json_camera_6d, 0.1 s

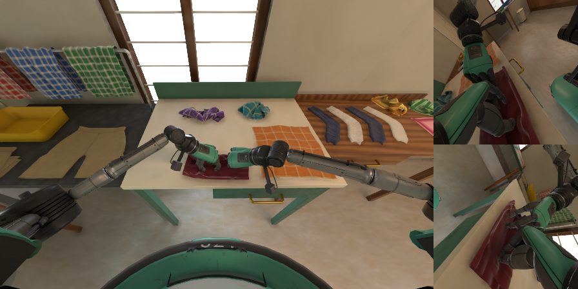R 78 86 613, 2 24 97, -100 -3 2, 0, tips 14 39 126, 17 52 126, 6 45 63, -11 43 56, -22 42 51. L -29 102 600, 1 63 77, -100 1 0, 21, tips 15 -22 125, 15 -72 125, 6 -43 74, -10 -40 66, -21 -39 60. Base. Head 0 48. Camera 1392, 0 -64 -77
{"right": {"position": [0.078, 0.086, 0.613], "rotation": [-0.031, 0.970, -0.241, -0.999, -0.026, 0.024], "gripper": 0.000, "thumb": [0.014, 0.039, 0.126], "index": [0.017, 0.052, 0.126], "middle": [0.006, 0.045, 0.063], "ring": [-0.011, 0.043, 0.056], "little": [-0.022, 0.042, 0.051]}, "left": {"position": [-0.029, 0.102, 0.600], "rotation": [0.003, 0.774, -0.633, -1.000, 0.006, 0.004], "gripper": 0.021, "thumb": [0.015, -0.022, 0.125], "index": [0.015, -0.072, 0.125], "middle": [0.006, -0.043, 0.074], "ring": [-0.010, -0.040, 0.066], "little": [-0.021, -0.039, 0.060]}, "base": [0.000, 0.000, 0.000], "head": [0.001, 0.839]}

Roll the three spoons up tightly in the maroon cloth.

{"right": {"position": [0.078, 0.082, 0.616], "rotation": [-0.031, 0.972, -0.234, -0.999, -0.026, 0.024], "gripper": 0.001, "thumb": [0.017, 0.059, 0.119], "index": [0.020, 0.034, 0.118], "middle": [0.006, 0.045, 0.063], "ring": [-0.011, 0.043, 0.055], "little": [-0.021, 0.041, 0.052]}, "left": {"position": [-0.030, 0.103, 0.601], "rotation": [0.003, 0.774, -0.634, -1.000, 0.008, 0.004], "gripper": 0.022, "thumb": [0.015, -0.021, 0.125], "index": [0.015, -0.072, 0.125], "middle": [0.006, -0.043, 0.074], "ring": [-0.010, -0.040, 0.066], "little": [-0.021, -0.039, 0.059]}, "base": [0.000, 0.000, 0.000], "head": [0.001, 0.839]}
